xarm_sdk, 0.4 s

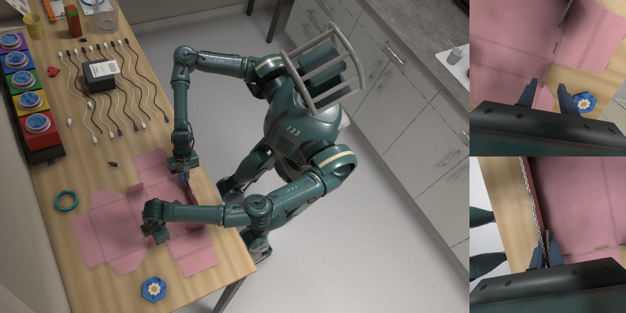R 441 -52 41, 2 33 -94, 100 -1 2, 9. L 619 132 97, -5 -3 -100, -9 100 -2, 40. Base. Camera 801 602 1415, -36 -42 -83, -89 43 17
right.set_servo_cartesian([440.5, -51.9, 40.6, 178.8, -19.5, 89.8])
right.set_gripper_position(72)
left.set_servo_cartesian([619.0, 131.9, 97.3, -178.8, -3.2, -175.0])
left.set_gripper_position(312)
base.move(0.0, 0.0, 0.0)

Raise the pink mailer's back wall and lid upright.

right.set_servo_cartesian([440.7, -51.8, 40.6, 178.9, -19.7, 89.9])
right.set_gripper_position(2)
left.set_servo_cartesian([626.6, 132.7, 59.0, -179.5, -2.5, -178.8])
base.move(-0.1, 0.0, 0.0)
